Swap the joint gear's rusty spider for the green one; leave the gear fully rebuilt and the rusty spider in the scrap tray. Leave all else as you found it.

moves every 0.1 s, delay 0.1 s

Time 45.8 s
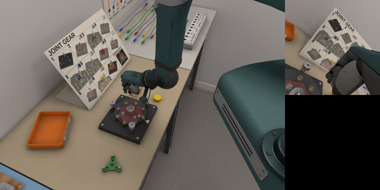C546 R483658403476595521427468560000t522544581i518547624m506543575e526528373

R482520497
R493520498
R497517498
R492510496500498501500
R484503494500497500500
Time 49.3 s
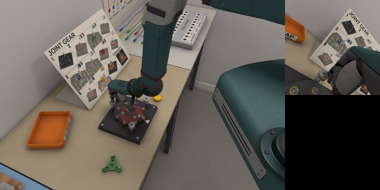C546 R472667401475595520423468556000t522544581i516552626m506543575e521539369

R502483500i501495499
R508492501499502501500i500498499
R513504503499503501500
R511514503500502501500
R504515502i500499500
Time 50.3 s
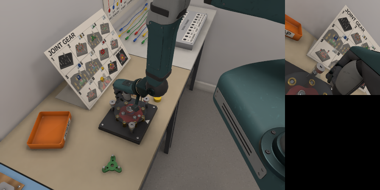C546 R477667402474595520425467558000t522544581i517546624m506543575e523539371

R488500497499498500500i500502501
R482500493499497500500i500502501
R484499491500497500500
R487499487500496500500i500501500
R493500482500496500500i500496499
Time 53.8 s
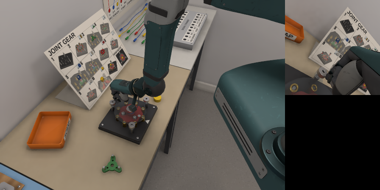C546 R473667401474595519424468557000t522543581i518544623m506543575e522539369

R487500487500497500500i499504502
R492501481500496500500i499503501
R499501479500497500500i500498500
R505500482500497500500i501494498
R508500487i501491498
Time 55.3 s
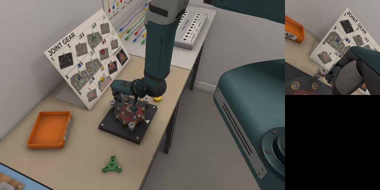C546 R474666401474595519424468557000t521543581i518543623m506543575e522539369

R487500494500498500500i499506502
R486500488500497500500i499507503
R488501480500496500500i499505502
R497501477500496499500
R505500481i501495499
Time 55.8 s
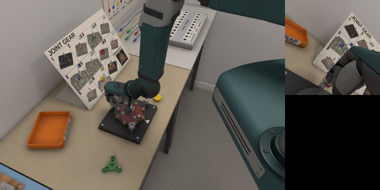C546 R468666396473595518422468553000t522544581i516555627m506543575e520539367

R510500488i501494498
R511501492i500496499
R511500497500501500500
R511500505500502500500i500498500
R509500512500503500500
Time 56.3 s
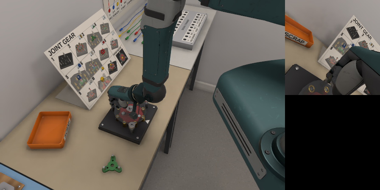C546 R473666392473595518421468553000t522544581i517549625m506543574e519538365

R507500516500504500500
R504500517500504500500i500499500
R498500516i500500501
R495500514
R499500510500501500500i499505502
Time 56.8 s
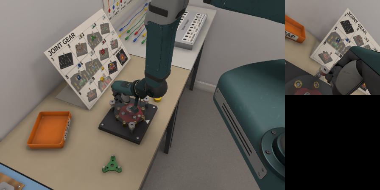C546 R475666400474595519424468557000t522544581i518544623m506543575e522538369

R504500507500502500500i499503501
Ri500502501
hold
hold
R492500497500499500500
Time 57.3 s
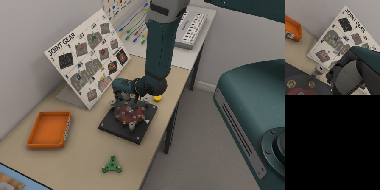C546 R476666402475595519425468558000t522544581i518547624m506543575e523538371

R485501494500497500500
R484501491500497500500
R487500488500497500500
R493501483500497500500i500497499
R498501480500497500500
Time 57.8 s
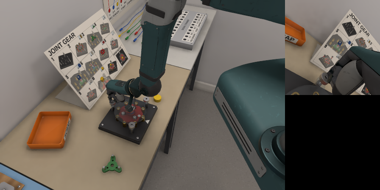C546 R469666399473595518423468555000t522544581i517554626m506543575e521539368

R504501480500497500500
R509501484
R512500490i501492498
R512500495i501495498
R511500503500502499500i500499500
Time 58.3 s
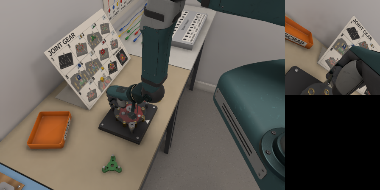C546 R472666392473595518421467552000t522544581i517546624m506543575e519538365

R510500511500503500500i500502501
R508500516500504500500
R505500518500504500500
R499500516i499502501
R493500514i499504501
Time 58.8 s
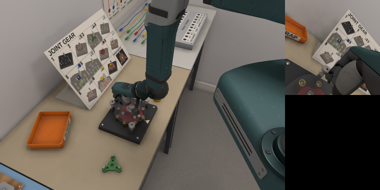C546 R476667398474595519424468556000t522544581i518545624m506543575e521538369

R489500508
R487499502500499500500i499505502
R487499495500498500500
R487500490500497500500i499503501
R492501483500497500500i500499500
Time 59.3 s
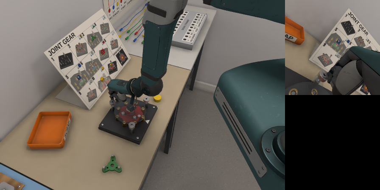C546 R471666400474595519423468556000t522544581i516552626m506543575e521539369

R498501480500497500500i500498499
R504500481500497500500i500497499
R508500484
R512500489i501495499
R513500495i501496499
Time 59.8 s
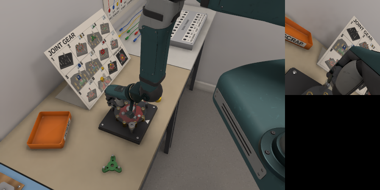C546 R470666392473595518421467552000t522544581i517550625m506543575e519538365

R511500504500502500500
R509501511499503500500
R508501515499504500500
R506500517500503500500
R499499517500502500500
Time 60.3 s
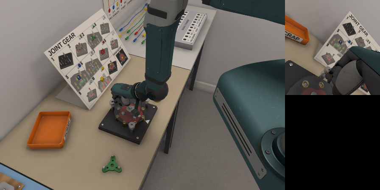C546 R476667396474595518424468556000t522544581i518545624m506543575e521538368

R493499514500501500500i499504501
R489500508
R487500502500499500500
R487499496500498500500i498507502
R488499490500497500500i498508503
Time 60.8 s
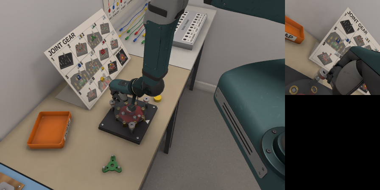C546 R472666401474595519424468557000t521543581i518545624m506543575e522539369

R491500483500496500500i499504501
R497501480500496500500
R503500482500497500500i500498499
R508500486i500495499
R511500489i501493498
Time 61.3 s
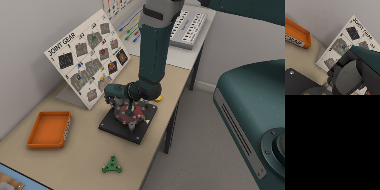C546 R469666394473595518421468552000t522544581i516558627m506543575e519538366

R512500494i501490498
R513501503500502500500
R510500511500503500500i501494498
R508500516500504500500i500498499
R505500517500504500500i500498499
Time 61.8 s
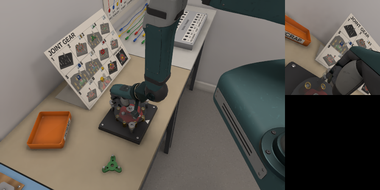C546 R475666394473595518423468554000t522544581i517546624m506543575e520538367

R499500516
R493500514
R490500508
R488500501500499500500
R487500495500498500500i499505502
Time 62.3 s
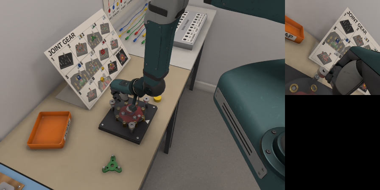C546 R473666401474595519424468557000t522544581i518542622m506543575e522538369

R487500489500497500500
R487500482500496500500i499504502
R494501478500496500500i500497499
R503500480i501495498
R509499486
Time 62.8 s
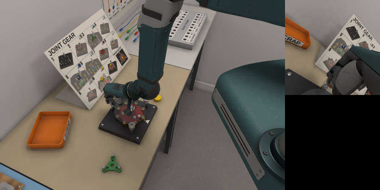C546 R468666394473595518421467552000t522544581i517551626m506543575e519538366

R511500492i500500499
R511501496
R511501503500502499500i500502501
R510500511500503500500i500502501
R508499516500504500500
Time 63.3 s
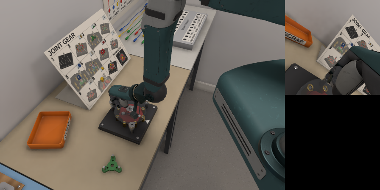C546 R474666393473595518422468553000t522544581i518547624m506543575e519538366

R505500517500503500500
R498500516500502500500i499502501
R494500515500502500500i499504501
R498499512
R503500507500502500500i499503501
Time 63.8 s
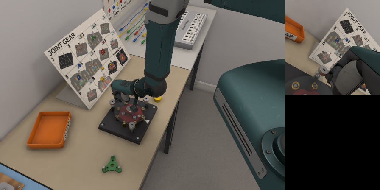C546 R475666401474595519425468557000t522543581i518545623m506543575e522538370

R504500503
R503500502
hold
hold
R491500497500498500500
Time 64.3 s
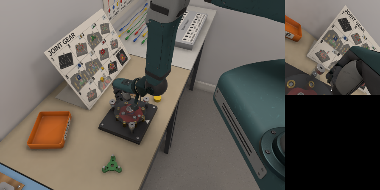C546 R476666402474595519425468558000t522544581i517547624m506543575e523538371

R484500494500497500500
R484500491500497500500
R487500488500497500500
R492500483500496500500
R498501480
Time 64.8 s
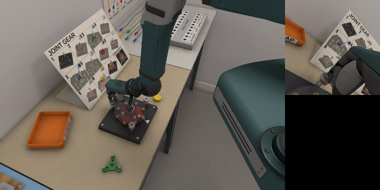C546 R469666399473595518423467555000t522544581i516553626m506543575e521539368

R505501482500497500500
R509501486i501493498
R511501490i501494498
R511500495i500498499
R511500503500502499500i500501500
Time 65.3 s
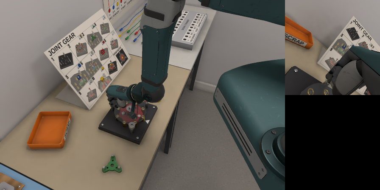C546 R472666392473595518421467552000t522544581i518545624m506543575e519538365

R510500511499503500500
R508500516499504500500
R505500518500504500500i500501501
R499500516i499503501
R494500514i499503501
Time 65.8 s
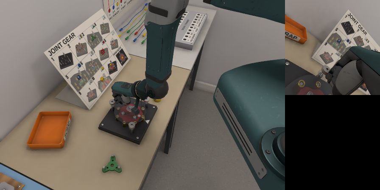C546 R476666398474595519424468557000t522544581i518546624m506543575e521538369

R497500510500501500500
R503500507500502500500i499503501
R505500504i500501501
hold
Ri500499500
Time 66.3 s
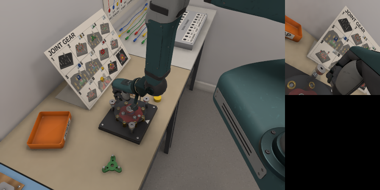C546 R476666402474595519425468558000t522544581i517549625m506543575e522538370

hold
R501498500
R501492500
R501485499
R504480495
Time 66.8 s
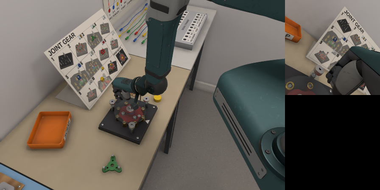C546 R476664402474595520425468558000t522544581i517548625m506543575e523537370

R508479489500499500500
R517484477500498500500
R524490467500497500500
R528496462500497500500
R528501461500496500500
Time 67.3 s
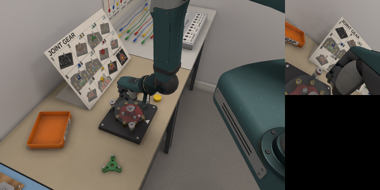C546 R484656391474595519424467556000t522544581i517548625m506543575e523527368

R528507462500496500500
R526512465500496500500
R518518475
R509521486499498500500
R503520494
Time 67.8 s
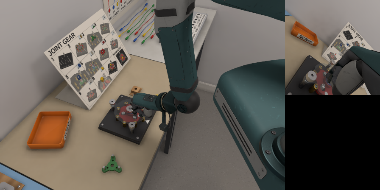C546 R495661375472594518421467551000t522544581i517548625m506543575e519533364

R500517497
R492510496500498500500
R486503493500496500500
R485499490500496500500
R489499487500496500500
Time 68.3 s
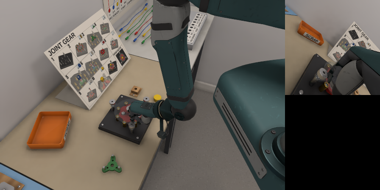C546 R492667372472595516419468548000t522544581i517551626m506543575e517540362

R495500483500496500500i501496499
R500500481500496500500i501492498
R505500483500497499500i502490497
R509500486500497499500i502488496
R512499491500499500500i502488496
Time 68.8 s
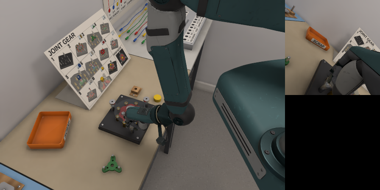C546 R490667365471595515415468543000t522544581i517553626m506543575e514540357

R513499496499501500500i500495498
R511500504499503500500i499500500
R509501512500504500500i500502501
R506500517500505500500
R503500518500505500500i500502501
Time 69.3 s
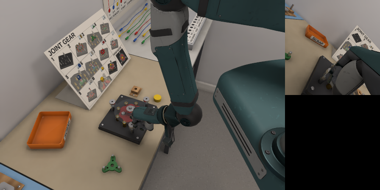C546 R496667366472595515417468546000t522544581i518546624m506543575e515541359

R497499516i500501500
R492499513i499504501
R488500507i499504502
R487500501500499500500i498507503
R486500494500497500500
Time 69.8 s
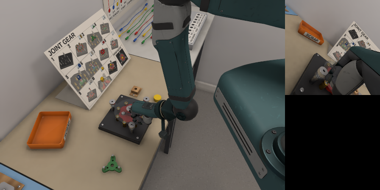C546 R494667372473595516419468549000t522544581i519540621m506543575e517540363

R485500488501496501500i498510504
R485500482501495501500
R495501496501500499500i498511504 B500500500
Ri498512504
R495501497500500500500i497513504
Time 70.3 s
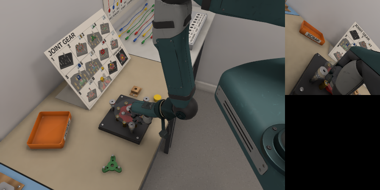C546 R494667372474595516417469547000t522544581i518542622m506543575e517539362

R494501498i497513504
hold
R493500498i497513504
R494499500500501501500i497514504
R495495502
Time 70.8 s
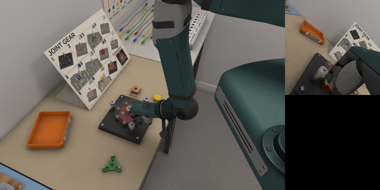C546 R495667371474595516418470548000t522544581i518544623m506543575e517539362

R496489502i497514504
R498488501
R502495503500501501500i500497500
R503504505500502502500i501493499
R501511503
